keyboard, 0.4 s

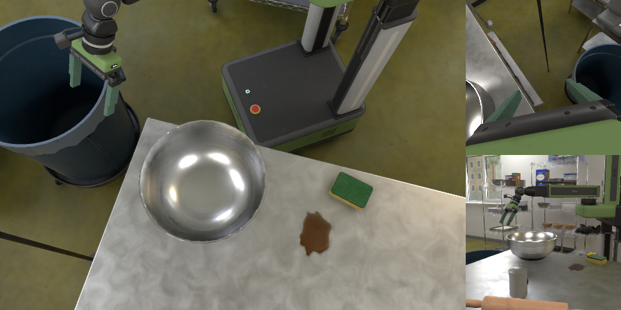R -356 879 468, -33 86 -38, -76 0 65, 110. Camera 1053, -1 94 33, 100 1 0

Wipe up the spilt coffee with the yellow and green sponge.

> d82 r17 s55 k5 q14 j3
